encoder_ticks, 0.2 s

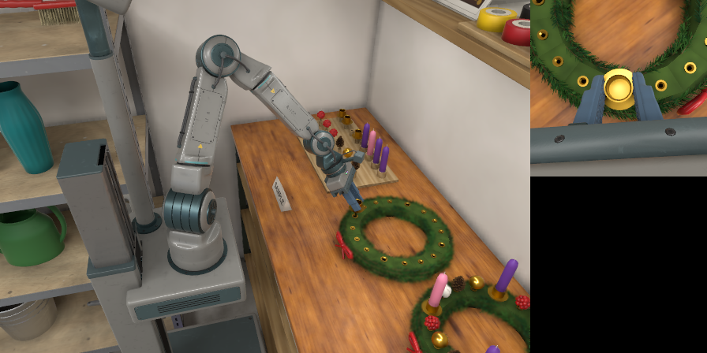R joints -64 32 -58 128 5 10 45, 536 28 94, 47 -32 -82, -56 -83 0, 28. Torso joints 504. Base. Camera 85 -814 909, 16 78 -61, 97 -22 -2
1323,2412,1384,3499,2101,2163,2565,28,504,0,0,2048

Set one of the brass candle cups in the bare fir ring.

1352,2433,1420,3506,2112,2130,2567,25,504,0,0,2048
